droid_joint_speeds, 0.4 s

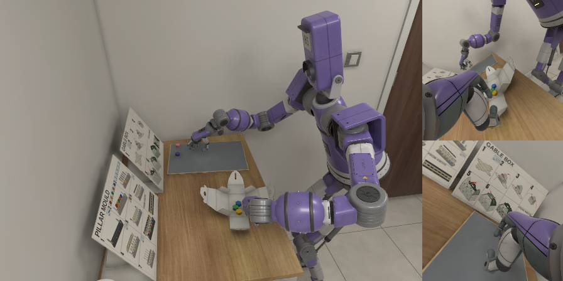R joints 55 34 -20 101 21 -76 29, 596 -261 78, 11 -1 -99, 99 -11 11, 20, tips 17 23 106, 17 72 108, 6 43 74, -10 40 66. L joints 101 73 -85 95 130 -67 -84, 437 269 117, -1 -14 -99, 4 99 -14, 10, tips 18 -29 106, 18 -65 108, 6 -43 74, -10 -40 66. Torso joints 407. Base. Camera 670 1001 948, -10 -84 -54, -99 13 -3

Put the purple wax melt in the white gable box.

[0.00, 0.00, 0.00, 0.00, 0.00, 0.00, 0.00, 0.80, 0.000, 0.000, 0.000, 0.000, 0.000, 0.000, 0.000, 0.000, 0.000, 0.000, 0.000, 0.000, -0.01, 0.03, 0.01, -0.03, 0.01, -0.04, -0.04, 0.89, 0.000, 0.000, 0.000, 0.000, 0.000, 0.000, 0.000, 0.000, 0.000, 0.000, 0.000, 0.000, 0.000, 0.003, -0.026, 0.000]
